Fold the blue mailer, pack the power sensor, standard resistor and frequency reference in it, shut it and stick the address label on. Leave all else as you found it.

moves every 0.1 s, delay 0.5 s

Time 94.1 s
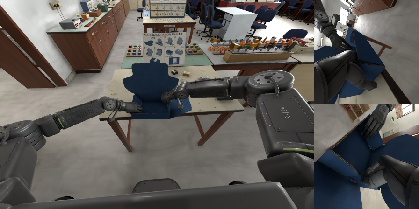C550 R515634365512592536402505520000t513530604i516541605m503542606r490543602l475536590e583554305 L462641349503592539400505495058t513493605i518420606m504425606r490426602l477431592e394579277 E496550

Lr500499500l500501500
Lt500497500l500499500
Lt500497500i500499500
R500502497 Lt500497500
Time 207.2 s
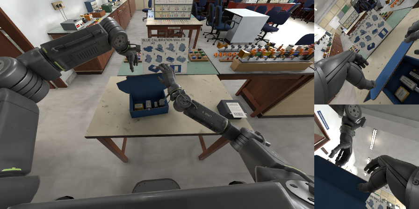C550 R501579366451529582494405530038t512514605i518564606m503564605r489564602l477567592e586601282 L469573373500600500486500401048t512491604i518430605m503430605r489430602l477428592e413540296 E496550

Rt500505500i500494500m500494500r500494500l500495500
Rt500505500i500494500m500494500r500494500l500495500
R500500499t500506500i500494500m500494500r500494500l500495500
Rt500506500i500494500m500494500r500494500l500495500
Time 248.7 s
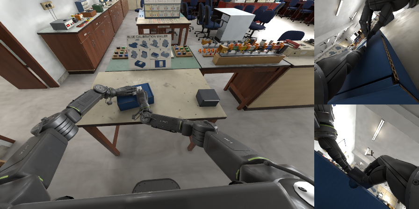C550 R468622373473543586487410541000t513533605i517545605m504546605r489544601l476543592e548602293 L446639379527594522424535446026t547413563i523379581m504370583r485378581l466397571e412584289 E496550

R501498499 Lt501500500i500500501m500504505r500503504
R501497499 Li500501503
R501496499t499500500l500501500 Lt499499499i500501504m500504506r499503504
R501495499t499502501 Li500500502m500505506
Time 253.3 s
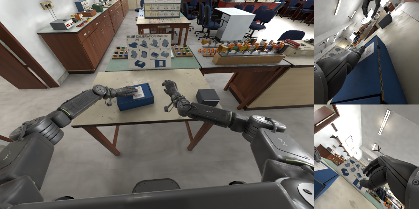C550 R510608371469557576478418553017t512524604i517554605m504554606r489554602l477556592e594588288 L450634371525594521423533445021t546412562i523380582m504377592r485380584l466397571e402582283 E496550

L510506499r500500499
L511503504m500501501r500499499
L508503512i501499498
L502502521
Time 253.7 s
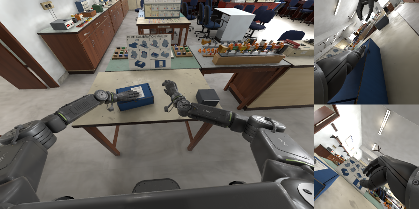C550 R510608371469557576478418553017t512524604i517554605m504554606r489554602l477556592e594588288 L452638366526594521423533445024t546412562i522381583m504371585r485379583l466397571e398582279 E496550

L495501529i501499498r500500499
L489501530m499502502
L484501526
L478501513i498500498m498503503r499501499
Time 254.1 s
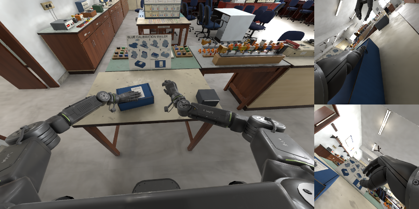C550 R511608372469557576478418553017t512524604i517554605m504554606r489554602l477556592e594588289 L455639367527594522424534445025t546412562i522380582m504370584r485378582l466397571e400585280 E496550

L471501501i498500498m498503504r498501500
L470501490i498500498r498501499
L474502483i498499497m499504504r498501499
L486502475i499499497r498500498e472498481
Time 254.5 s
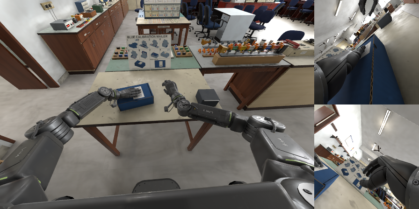C550 R510608372469557576478418553017t512524604i517554605m504554606r489554602l477556592e593588289 L453639376527594521423534446026t546412562i524379581m505369584r486377581l466397571e408586286 E496550

L498503469i500498496m500504504r499500498e469497478
L506503464i501498495r500499496
L510503464i501497494
L508502474i501498496m502504505r501498495
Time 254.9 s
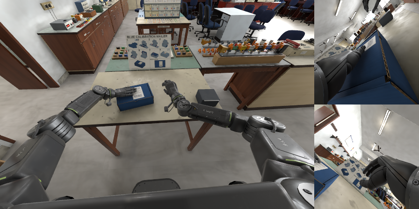C550 R510608372469557576478418553017t512524604i517554605m504554606r489554602l477556592e593588288 L444639377527594522423534446026t546412562i522379581m503369584r485377581l466397571e409585287 E496550

L505501485i501502503m503504505r501500500
Li501502504m504505506r501501503
hold
Li500502503m505506507r501502503
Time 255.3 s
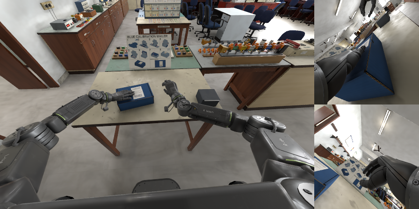C550 R510608371469557576478418553017t512524604i517554605m504554606r489554602l477556592e594588288 L443639367526594522424534445026t546412562i522377578m501370583r484377580l466397571e399584279 E496550

Lr500502503
Rt500494500i500506500m500506500r500506500l500506500 L495491496m505507508r500501502
Rt500489500i500512500m500512500r500512500l500511500 L485474492m505507508r500501502
Rt500484500i500517500m500516500r501512500l499516500 L471463486
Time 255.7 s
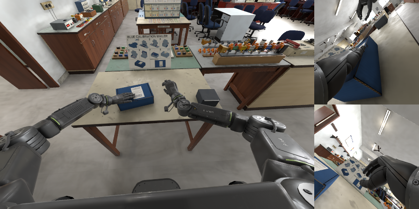C550 R510608372469557576478418553017t512524604i517554605m504554606r489554602l477556592e594588288 L445639362526594521424534445026t546412562i523378579m501369583r485377579l466397571e394584274 E496550

Rt500482500i500518500m500518500r501515500l500515499 L458463478m500500501
Rt500481500i500518500m500518500r501515500l501514497 L450470471m498496496
Rt500484500i500514500m500515499r500515500l501511496 L446474468m497496495e473481466
Ri500509500r500512500 L445476467e475479465
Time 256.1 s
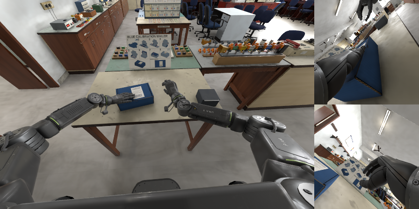C550 R510608371469557576478418553022t512522604i517556605m504557606r489557602l477559592e594588288 L444638362526594521424534445024t546412562i523379581m505372587r485378581l466397571e393583274 E496550

Rl500504499 L445476467m499498498
L455481473
L473488483
Rl500502499 Lm500500499
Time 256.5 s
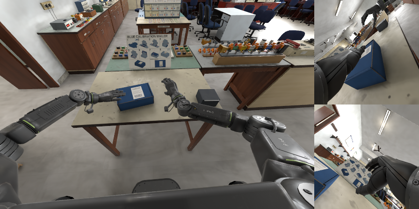C550 R510607371469557576478418553065t512501605i517578605m504578606r490575603l477577591e594588288 L430626355525594521423533445023t546412562i523379581m506374589r485378582l466397571e384577266 E496550

Lm500501500
hold
Lm500501500
Lm500501500
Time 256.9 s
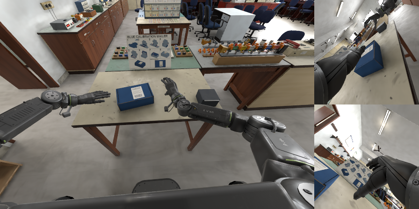C550 R511608372469557576478418553078t512494605i517584605m504584605r490584603l477583588e594588289 L413619345526594521423533445025t546412562i523379581m504371586r485378582l466397571e376570254 E496550

Lm500497496
R502499498 L500499498
hold
hold
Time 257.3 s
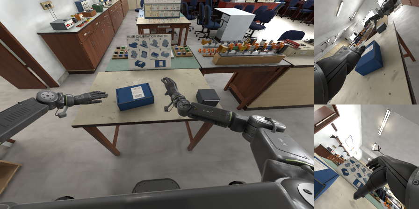C550 R510608372469557576478418553078t512494605i517584605m504584605r490584603l477585587e594588288 L411619344526594521423533445023t546412562i523379581m504374589r485378582l466397571e375569252 E496550

hold
hold
Lm500501500
Lm500497496
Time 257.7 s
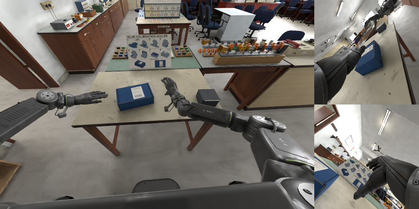C550 R511608371469557576478418553078t512494605i517584605m504584605r490584603l477585587e594588288 L411619344526594521423533445023t546412562i523379581m504374590r485378582l466397571e375569252 E496550

hold
hold
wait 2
Lm500501500
hold
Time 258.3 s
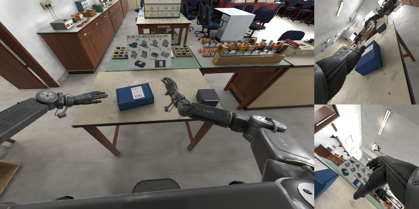C550 R511608371469557576478418553078t512494605i517584605m504584605r490584603l477585587e594588288 L411619343526594521423533445022t546412562i523379581m504375591r485378582l466397571e375569252 E496550

hold
Lm500495494
hold
hold
hold
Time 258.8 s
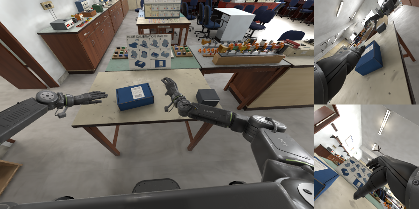C550 R511608371469557576478418553078t512494605i517584605m504584605r490584603l477585587e594588288 L411619343526594521423533445023t546412562i523379581m504375590r485378582l466397571e375569252 E496550

hold
Lm500501500
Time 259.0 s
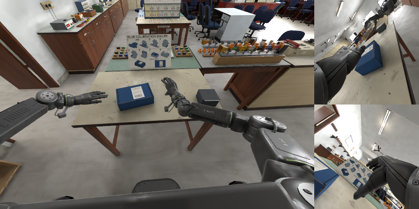C550 R511608371469557576478418553078t512494605i517584605m504584605r490584603l477585587e594588288 L411619343526594521423533445022t546412562i523379581m504377592r485378582l466397571e375569252 E496550

Lm500498497
Lm500497496
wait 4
Lm500501500
Lm500497497
hold
hold
Lm500500499
Lm500500499
hold
Lm500501500
done
